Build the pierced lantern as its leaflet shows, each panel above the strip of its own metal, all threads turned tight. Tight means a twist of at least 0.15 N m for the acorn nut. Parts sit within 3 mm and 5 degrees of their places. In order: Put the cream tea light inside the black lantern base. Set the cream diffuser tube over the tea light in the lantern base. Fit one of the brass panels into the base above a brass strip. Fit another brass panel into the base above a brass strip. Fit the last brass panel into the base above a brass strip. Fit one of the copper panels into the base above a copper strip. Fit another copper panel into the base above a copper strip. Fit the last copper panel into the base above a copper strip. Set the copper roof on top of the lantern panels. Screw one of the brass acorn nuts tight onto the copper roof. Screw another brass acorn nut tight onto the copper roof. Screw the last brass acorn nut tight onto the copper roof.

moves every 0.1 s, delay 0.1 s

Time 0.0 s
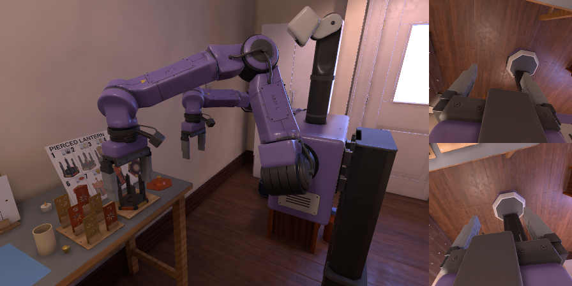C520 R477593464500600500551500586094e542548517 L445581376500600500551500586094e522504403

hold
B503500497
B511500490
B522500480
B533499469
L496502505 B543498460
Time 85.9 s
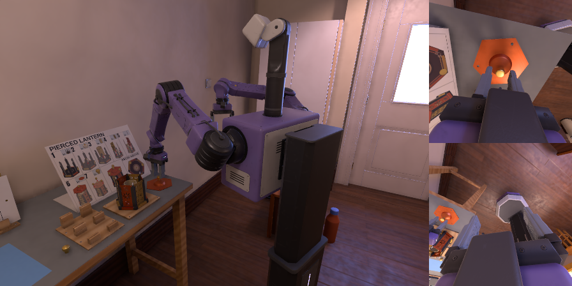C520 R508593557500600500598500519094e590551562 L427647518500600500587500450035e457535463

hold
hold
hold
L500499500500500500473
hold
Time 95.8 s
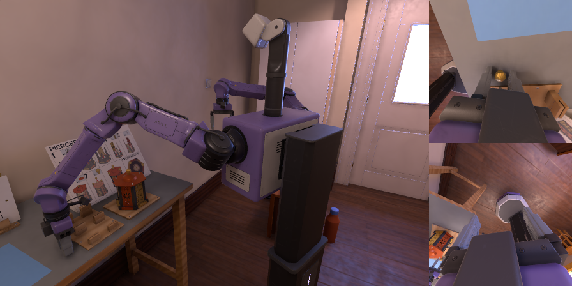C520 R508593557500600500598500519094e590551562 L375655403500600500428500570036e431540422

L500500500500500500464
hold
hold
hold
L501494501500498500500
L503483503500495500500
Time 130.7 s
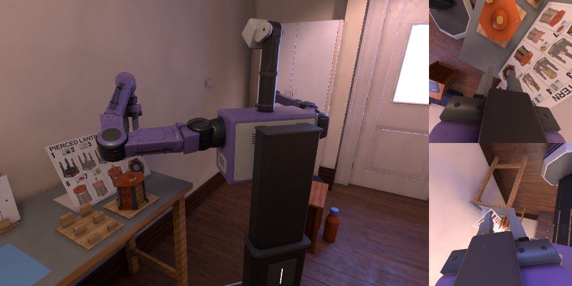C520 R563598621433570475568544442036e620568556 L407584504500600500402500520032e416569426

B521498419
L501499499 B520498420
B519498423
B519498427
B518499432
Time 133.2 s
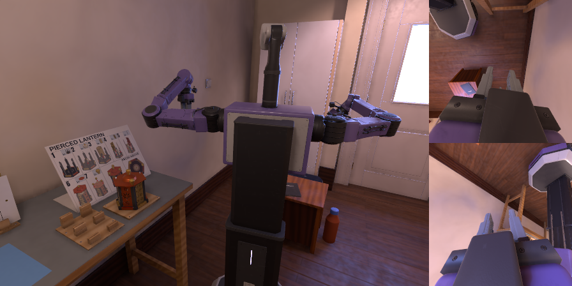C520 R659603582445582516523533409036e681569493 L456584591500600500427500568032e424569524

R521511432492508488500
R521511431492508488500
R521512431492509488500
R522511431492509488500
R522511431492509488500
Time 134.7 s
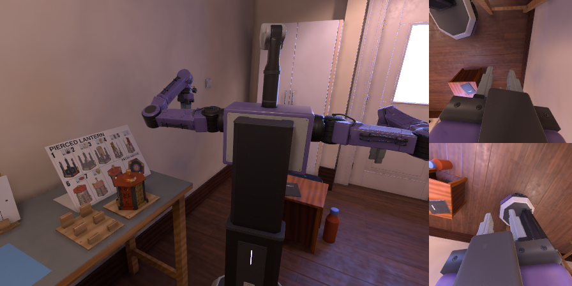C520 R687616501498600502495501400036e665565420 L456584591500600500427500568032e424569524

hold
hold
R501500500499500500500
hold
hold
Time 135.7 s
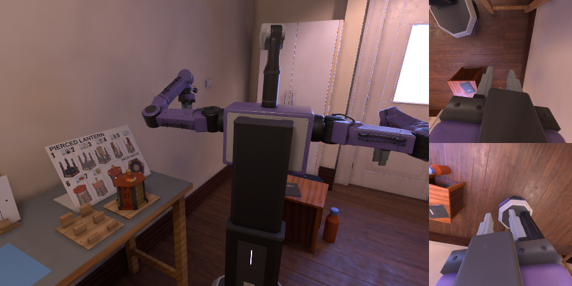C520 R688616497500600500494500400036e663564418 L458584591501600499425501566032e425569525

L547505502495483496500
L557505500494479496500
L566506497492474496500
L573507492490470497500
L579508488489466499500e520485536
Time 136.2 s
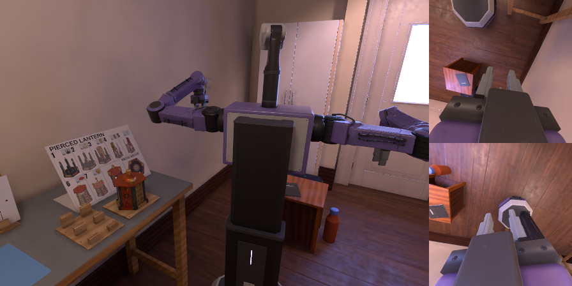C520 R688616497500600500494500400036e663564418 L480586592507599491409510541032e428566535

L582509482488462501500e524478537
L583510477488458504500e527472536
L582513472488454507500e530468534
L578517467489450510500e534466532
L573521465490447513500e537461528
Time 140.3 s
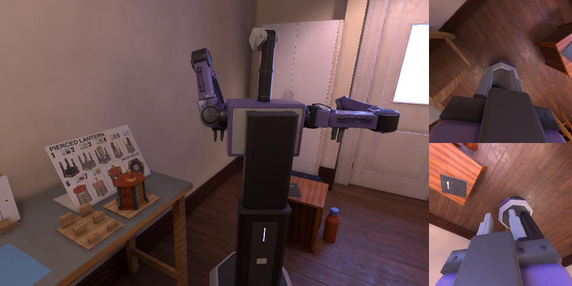C520 R676616584500600500530500405036e680565494 L502627608496598517597500525032e481504557

B558504579
B561505581
L498500500 B562505584
R498499501 B563505584
B563505585
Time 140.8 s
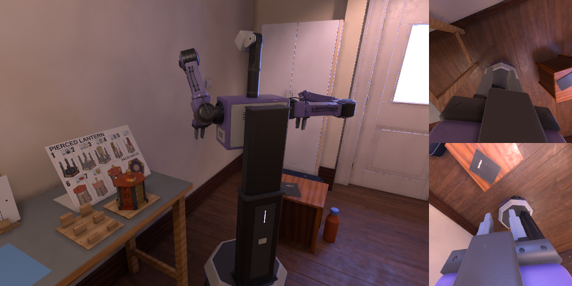C520 R642617648500600500557500418036e674565563 L469627619491598515585500553032e465504564

B564506586
B564506585
B563505583
R499499499 B561505581
B560505581
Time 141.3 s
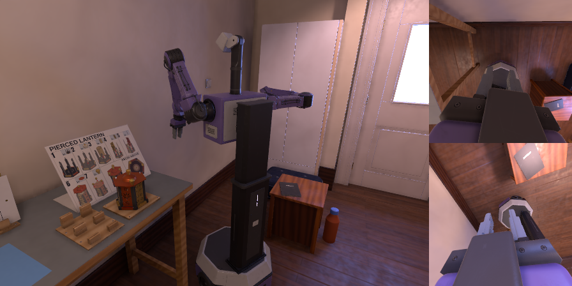C520 R588617702500600500580500440036e645565631 L432628620487598511564500577032e446504566

B558505578
B556505574
B553504570
B549504565
B546504561
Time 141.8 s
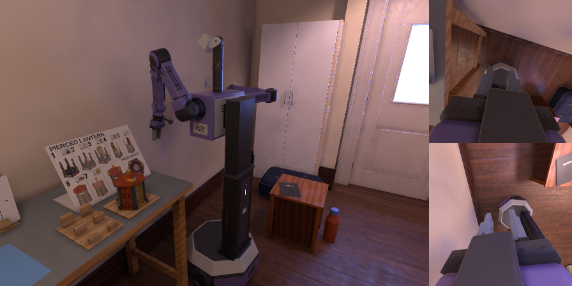C520 R527616733500600500594500465036e601565682 L401628611484598507540500592032e429504563

R502499498 L501499499 B542503556
B538503549
B534502543
B529502537
L501500500 B524502530
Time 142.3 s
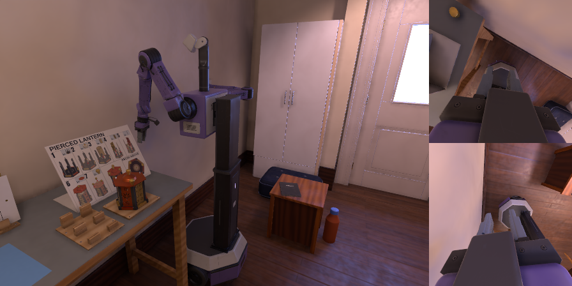C520 R484616744500600500599500483036e561565709 L383628600483598504522500598032e418504557

B519501523
L502499500 B514501515
R503500500 L502499501500501500500 B509501510
hold
hold
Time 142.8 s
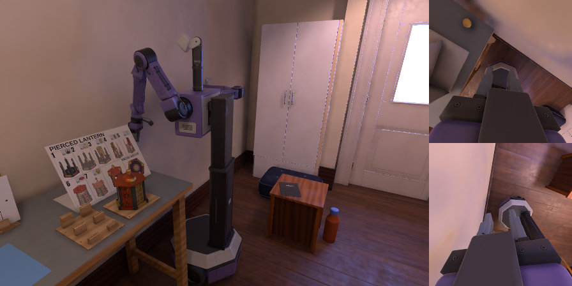C520 R464616746500600500600500491036e543565718 L374628595483598503514500599032e413504555

hold
hold
L499500500
hold
hold
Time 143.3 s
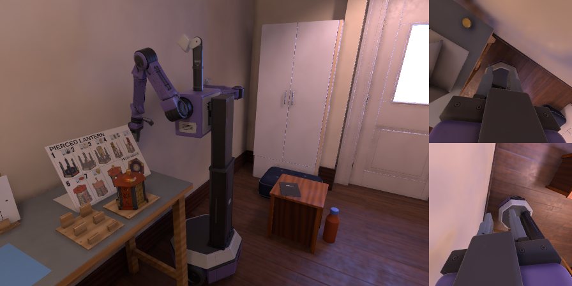C520 R464616746500600500600500491036e543565718 L375627595483598503514500599032e412504555

hold
hold
L493505495500498500504 B500500500
L484512489500497500500
L471521480500494501500
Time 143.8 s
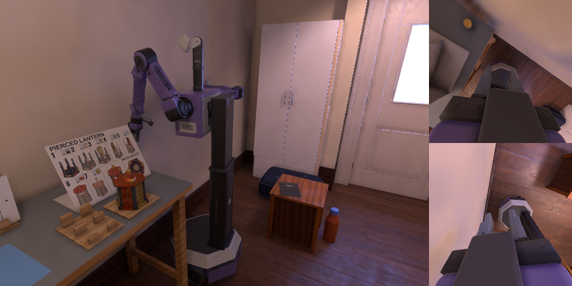C520 R464616746500600500600500491036e543565718 L374628594483598503513500599036e412505555

L462527474500492501500
L456531469500491501500
L455531467500490501500
L458529465500491501500e470525493
L463525466499491501500e475522490
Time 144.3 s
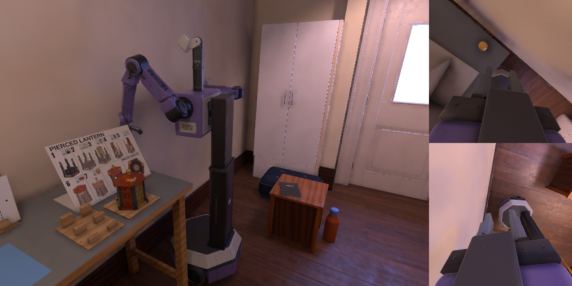C520 R464616746500600500600500491036e543565718 L357640583482598501501500600036e401512556

L471519470499493502500e481518490
L479514477500494501500e487513492
L488508486500497501500e493507496
L494503493e497503499
L498501497e500501500
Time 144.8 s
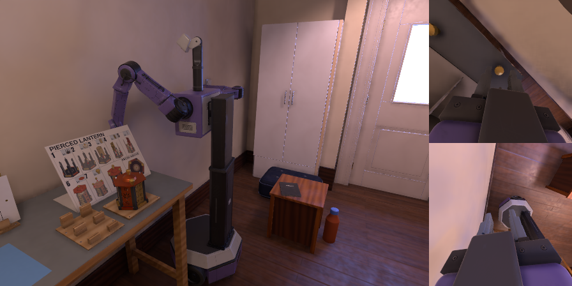C520 R464616746500600500600500491036e543565718 L347647572481598499493500600036e393520551

Le500500501
hold
hold
hold
L501508501
L501517501
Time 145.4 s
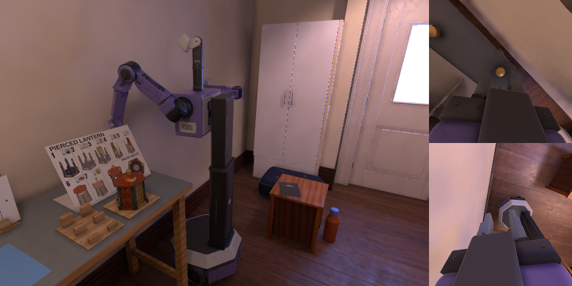C520 R464616746500600500600500491036e543564718 L347647571481598498493500600036e393520552

L501521501
L500519500
L500512500
hold
hold
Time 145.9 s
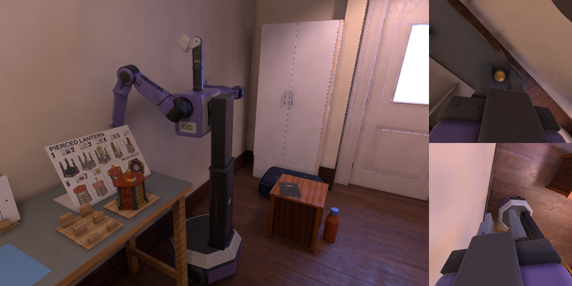C520 R464616746500600500600500491036e543564718 L347654572481598498493500600036e389524557

hold
L500500500
hold
L500500500500500500464
hold
hold
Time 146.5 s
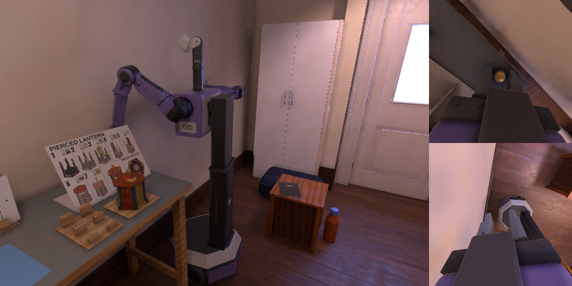C520 R464616746500600500600500491036e543564718 L347655572481598498493500600022e389524557

hold
L499495498500498500500
L499485494500495500500
L497470488500490501500
L496456480500484500500e523475469
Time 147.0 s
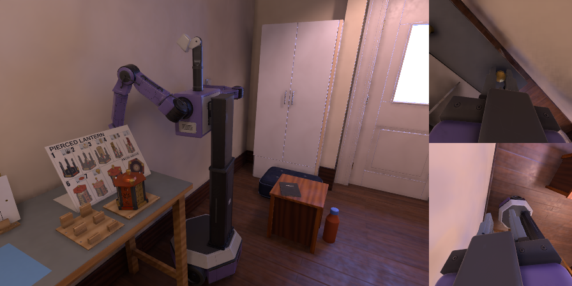C520 R464616746500600500600500491036e543564718 L347652571481598498489500599020e390523556

L495446475500480500500e530472463
L495442472500477500500e534472463
L495441471500477500500e536474470
L495441470500476499500e537477476
L496441469500477499500e537480479
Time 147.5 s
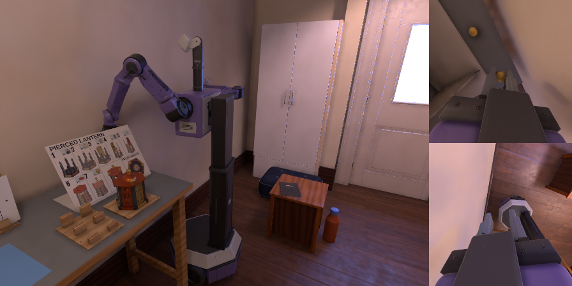C520 R464616746500600500600500491036e543565718 L345629560481598493460499592020e403512543

L496441467500479499500e536483482
L497441465499481500500
L498443461499482499500e534481513
L499444460499482499500e532480541
L498443460499483500500e526483555
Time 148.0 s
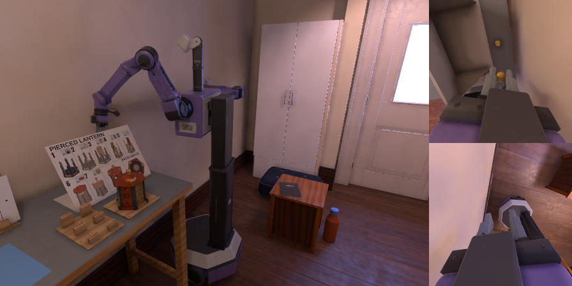C520 R464616746500600500600500491036e543565718 L344607547485598488437500578020e419503537

L498442461500483501500e520489550
L499444458500483501500e514494536
L504454453500482500500e507498526
L509468448500480500500e499501524
L516485446499478499500e491504525
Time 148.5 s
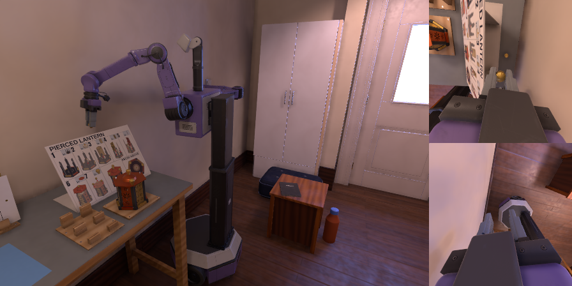C520 R464616746500600500600500491036e543565718 L345582527489598485418499557020e427498555

L521502447499477500500e484508526
L526515448499477500500e477511524
L529525448499477500500e475512515
L531530447499477500500e476510501
L531532447499477500500e478508488
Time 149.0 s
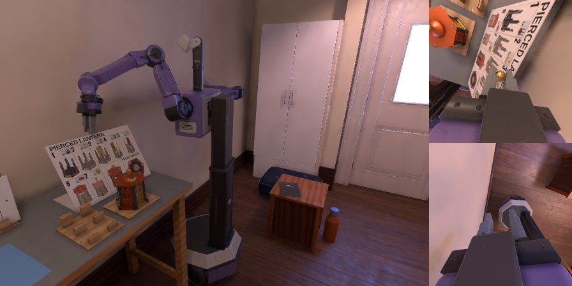C520 R464617746500600500600500491036e543565718 L356585505495598482403500526020e421501564

L533534448499477500500e479507481
L535534450499477500500e480508477
L539536455499477500500e482508476
L542537460500479500500e484508475
L545538467500481500500e487507476
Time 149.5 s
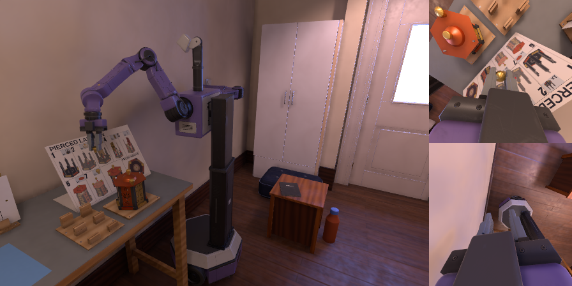C520 R464616746500600500600500491036e543565718 L371600484501598481400500493020e412505556

L547538473500483500500e490507477
L544535480499485499500e493506479
L537529486499488499500e495505482
L527521492499491499500
L517515496500495500500
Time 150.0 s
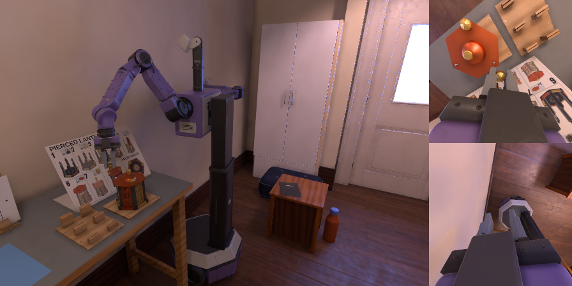C520 R464616746500600500600500491036e543565718 L389614474506598481405500470020e408507546

L508509498500497500500
L503506499
hold
L500501500
hold
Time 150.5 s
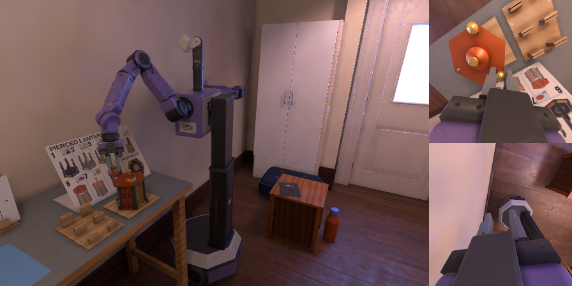C520 R464616746500600500600500491036e543565718 L392618473507598482406500466020e407508544

hold
L500501500
L501503500
L501505500
L501507500
L500507500
L500507500
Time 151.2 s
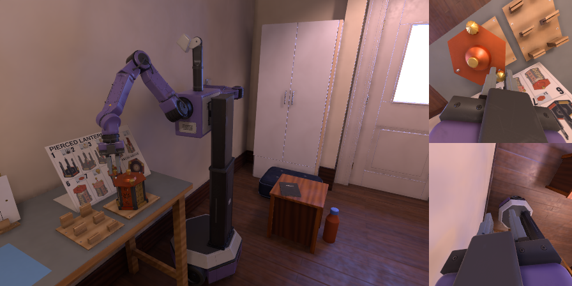C520 R464616746500600500600500491036e543565718 L392619473507598482406500466020e407509543

L500507500
L500507500
L500506500
L500505500
L500504500
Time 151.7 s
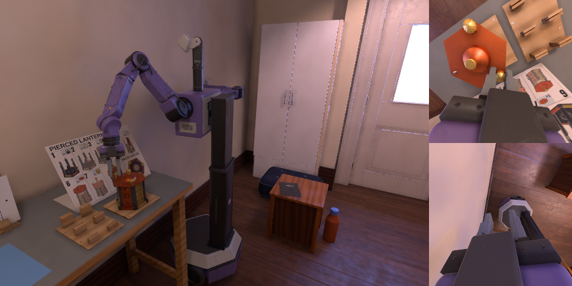C520 R464616746500600500600500491036e543565718 L392622473507598482406500466020e406510541

hold
hold
hold
L500502500500500500510
L500502500500500500509
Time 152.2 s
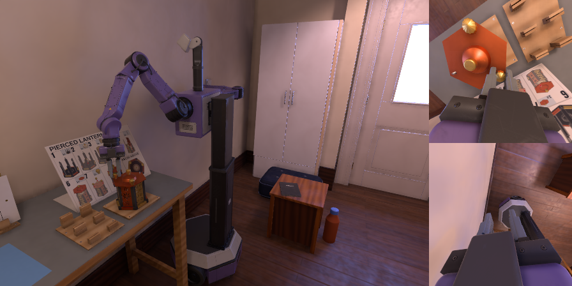C520 R464616746500600500600500491036e543565718 L392623473507598482406500466020e406510541

L500501500
hold
L500499500501500500500
L500499501504500501500
L500500500507500502500
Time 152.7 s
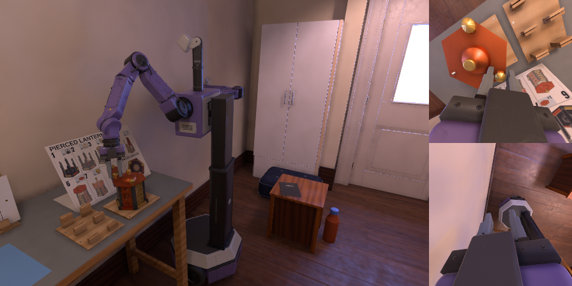C520 R464616746500600500600500491036e543565718 L392623473507598482406500466029e405510540

L500500500510500504500
L500500500512500505500e512498477
L500499500511500504500
L500499501509500503500e504502487
hold
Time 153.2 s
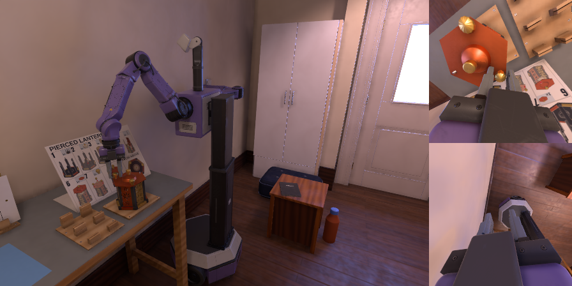C520 R464616746500600500600500491036e543564718 L392623473501600495406500466029e410509533

L500500501503500501500
hold
hold
hold
L500500500500522500471e493503505
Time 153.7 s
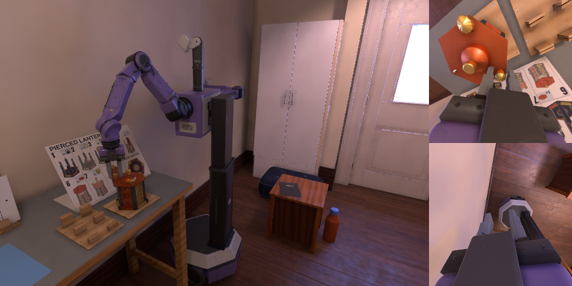C520 R464616746500600500600500491036e543565718 L392623474500600500406500466029e411510531

L499500500500545500500e494502504
L500500500500562500500e495502503
L500500500500567500500e500500500
L500500500500567500500e500500501
L500500500500568500500e499500501
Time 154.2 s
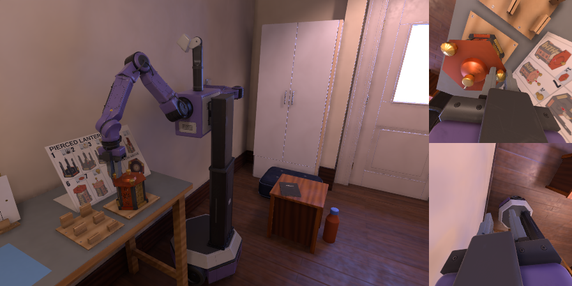C520 R464616746500600500600500491036e543565718 L392623474500600500401500516020e409510532

L500500500500568500500e500500501
L500500500500568500500e499500501
L500500500500568500500e501499500
L500500500500568500500e500499500
L500500500500568500500e501499499
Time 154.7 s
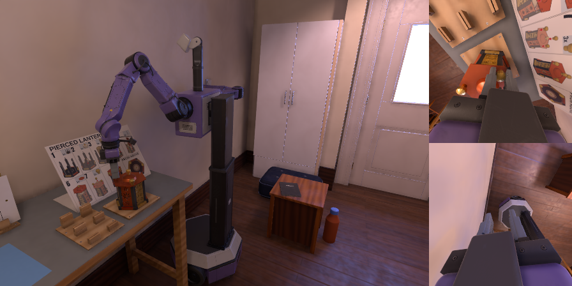C520 R464616746500600500600500491036e543565718 L392623474500600500469500595020e409510532

L500500500500567500500e501500500
L500500500500567500500e500500501
L500500500500568500500e500500501
L500500500500568500500e499500501
L500500500500568500500e503498498
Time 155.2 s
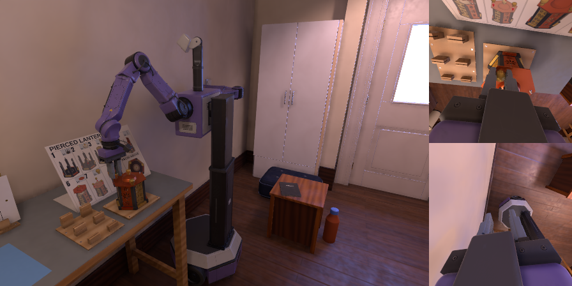C520 R464616746500600500600500491036e543565718 L392623474500600500555500583020e409510532

L500500500500567500500
L500500500500568500500
L500500500500568500500e524493483
L500500500501564500500
L500500500501545500500
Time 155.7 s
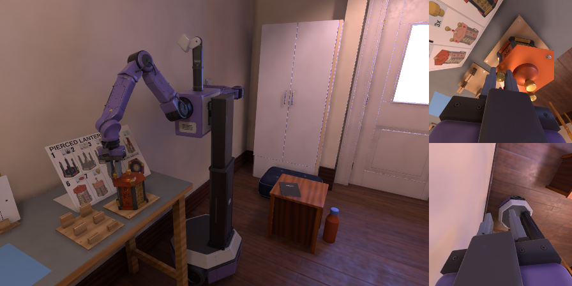C520 R464616746500600500600500491036e543564718 L392623474500600499600500498020e415508528

L500500500500524500500
hold
hold
hold
L500500500500477500510
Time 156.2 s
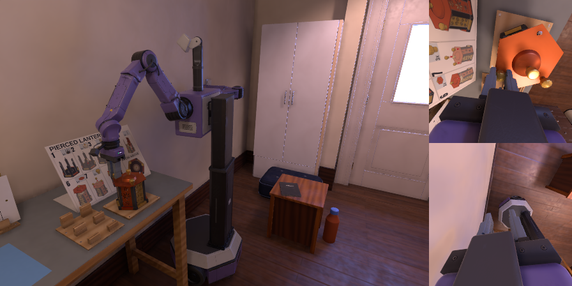C520 R464616746500600500600500491036e543564718 L392623474500600500586500450020e419508525

L500500500500453500509e480504514
L500500500500436500500
L499500500500431500500e472508520
L499499500500430500500
L500500500500430500500
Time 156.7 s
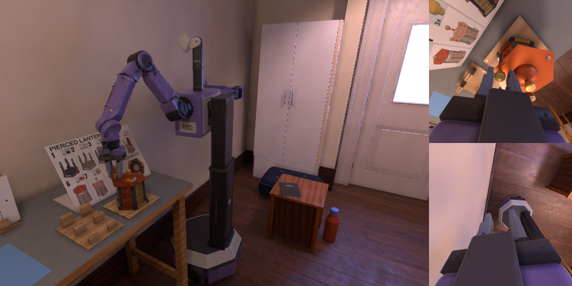C520 R464616746500600500600500491036e543564718 L392623474500600500600500500029e412509530

L500500500500430500500e476512518
L500500500500430500500
L500500500500430500500
L500500500500430500500e480513514
L500500500500430500500
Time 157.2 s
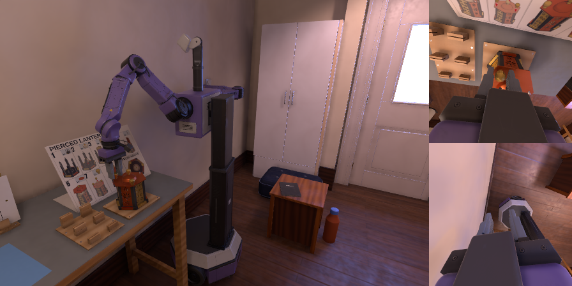C520 R464616746500600500600500491036e543565718 L392623474500600500542500591029e402514537

L500500499500429500500
L500500499500429500500e484513511
L500500500500430500500
L500500500500430500500
L500500500500430500500e489511508
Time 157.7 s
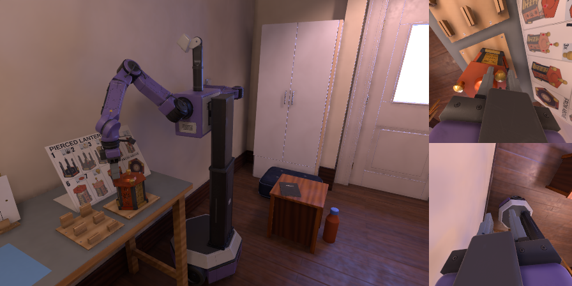C520 R464616746500600500600500491036e543565718 L392623473500600500442500582029e395519542

L500500500500430500500
L500500500500430500500e490511508
L500500500500429500500
L500500500500429500500e491510506
L500500500500429500500
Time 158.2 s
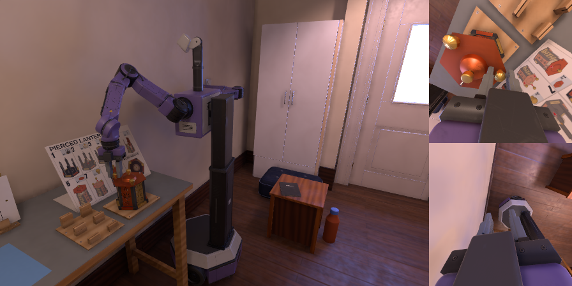C520 R464616746500600500600500491036e543565718 L392623474500600500400500502029e390524545

L500500500500430500500e493508505
L500500500499430501500
L500500500499430500500e494508505
L500500500500430500500
L500500500500429500500e495507503
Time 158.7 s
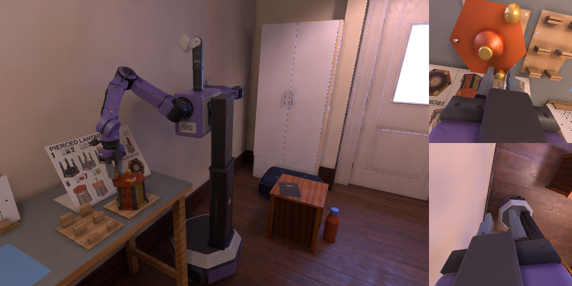C520 R464616746500600500600500491036e543565718 L392623474500600500457500410029e387527547

L500500499500429500500
L500500500500433500500e496506504
L500499500500453500500
L500499500500475500500
hold
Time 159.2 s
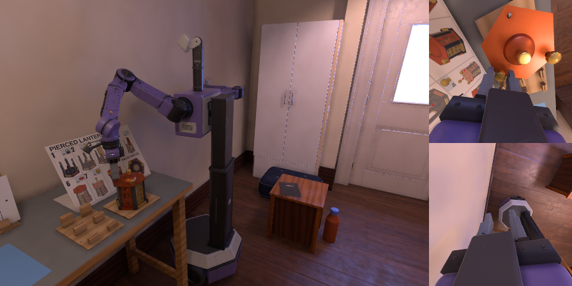C520 R464616746500600500600500491036e543565718 L392623474500600500550500414029e386530548

L500500500
hold
hold
L500500500500523500471
L500500500500546500500e501498499
